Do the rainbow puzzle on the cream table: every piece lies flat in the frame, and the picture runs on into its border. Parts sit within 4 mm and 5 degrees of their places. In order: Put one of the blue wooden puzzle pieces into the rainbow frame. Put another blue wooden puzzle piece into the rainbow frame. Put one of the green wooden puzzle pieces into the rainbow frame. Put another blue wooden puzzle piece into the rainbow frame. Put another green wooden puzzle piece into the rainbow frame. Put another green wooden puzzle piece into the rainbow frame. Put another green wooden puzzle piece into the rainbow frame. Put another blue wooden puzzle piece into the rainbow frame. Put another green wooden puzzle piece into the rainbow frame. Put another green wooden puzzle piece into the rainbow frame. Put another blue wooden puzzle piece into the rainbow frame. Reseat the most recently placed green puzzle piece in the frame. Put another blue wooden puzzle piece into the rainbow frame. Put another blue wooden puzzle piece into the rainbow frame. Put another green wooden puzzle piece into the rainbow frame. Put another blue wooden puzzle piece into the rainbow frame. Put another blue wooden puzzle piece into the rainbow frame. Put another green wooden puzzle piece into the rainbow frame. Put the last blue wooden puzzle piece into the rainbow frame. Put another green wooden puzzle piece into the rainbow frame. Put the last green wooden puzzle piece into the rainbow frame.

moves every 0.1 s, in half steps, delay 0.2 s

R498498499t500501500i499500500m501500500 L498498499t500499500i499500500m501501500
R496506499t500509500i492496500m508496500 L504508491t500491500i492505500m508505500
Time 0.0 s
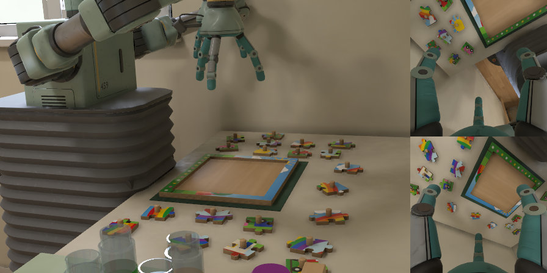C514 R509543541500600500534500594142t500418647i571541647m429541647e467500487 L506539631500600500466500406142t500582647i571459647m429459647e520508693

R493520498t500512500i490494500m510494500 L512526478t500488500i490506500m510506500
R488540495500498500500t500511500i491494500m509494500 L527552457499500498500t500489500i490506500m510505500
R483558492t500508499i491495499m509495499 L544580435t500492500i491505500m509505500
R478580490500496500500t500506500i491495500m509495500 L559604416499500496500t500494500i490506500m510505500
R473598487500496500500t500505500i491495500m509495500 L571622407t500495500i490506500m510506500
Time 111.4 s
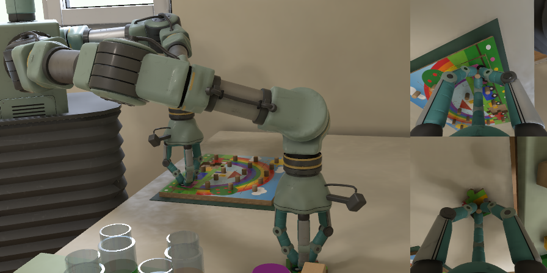C514 R535607453500600500407500462007t500488646i510506646m490506646e468526454 L484605555499600501403499523007t500509646i510494646m489493646e471522620

hold
hold
R498476504 L496502502t500497498i494503497m506503497
R494454510 Lt500499500i500500501m501500500
R488438541500502498500 Lt500501500i501499500m499499500
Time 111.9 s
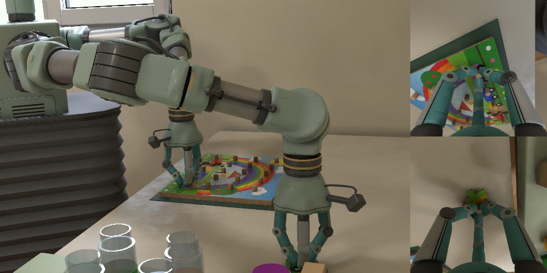C514 R535606453499600500407500462007t500489646i510506646m490506647e468526454 L484605555499600501403499523007t500510646i510494646m489493646e471522620

R477436577500504498500 L496500502t500503500i503498500m498499500
R467450618500506500500 L496496502t500504500i504498500m497498500
R460466644500506500500e498480500 L498488502t500500499i501500500m500501500
R455480662500506500500 L498470502t500508500i508496500m492496500
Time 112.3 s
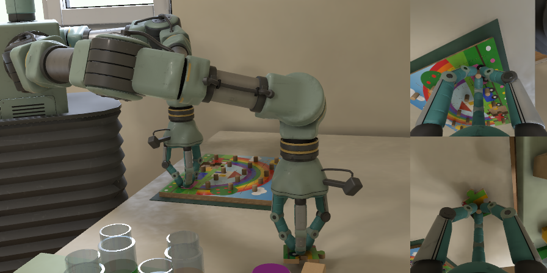C514 R533598461500600500407500464007t500489646i510506646m490506647e464523452 L483605555500600501403499523012t500513646i512493646m487492646e471522620

R453490668500506500500 L500448506500498500500t500516500i514492500m486492500
R451494670500508500500 L505422530500490500500t500524501i520489500m480488500
R453496670 L513406560500480500500m486492500
R451496670500508500500 L522402599500468500500
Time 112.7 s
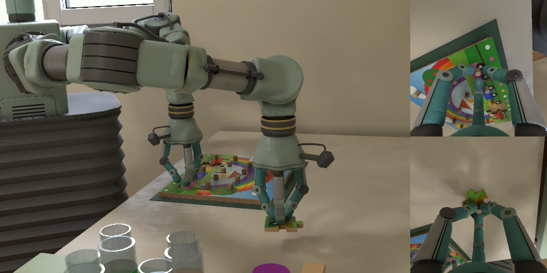C514 R528596483500600500406500466007t500489646i510506646m490506647e466521454 L484601556499600501403499523033t500524646i521488646m478487646e471518621

R453496672502508500500 L528408629500458500500e487444623
R451496672502508500500 L534422651500450500500
R453496670502508502500e573488579 L535434663500446500500
R451498668e578488593 L537446669500444500500
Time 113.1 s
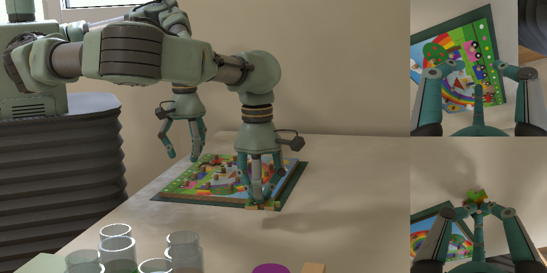C514 R521596511501600500404501470007t500489646i510506646m490506647e474519461 L488586573499600501400499503060t500538647i533481646m467481646e469509638

R453498668500508502500 L537454671500444500500
R451498670500508500500 L539462672502442500500
R451496670502508500500 L539466674502442500500
R451498670502508500500 L539472674502442498500
